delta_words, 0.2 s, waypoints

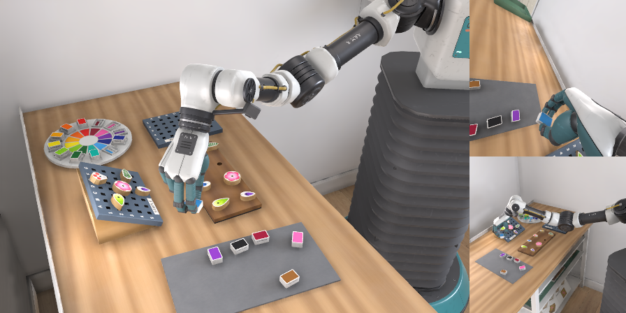R -74 568 642, 0 100 0, -32 0 -95, 17, tips 15 32 124, 23 64 125, 6 64 124, -10 43 55, -22 42 50. Base. Camera 703, 1 58 81, 100 -1 0

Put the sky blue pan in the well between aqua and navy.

R right 0 tipaway 0 close 15t501514496i499494498m500493498r500500500l500500500 B500500500
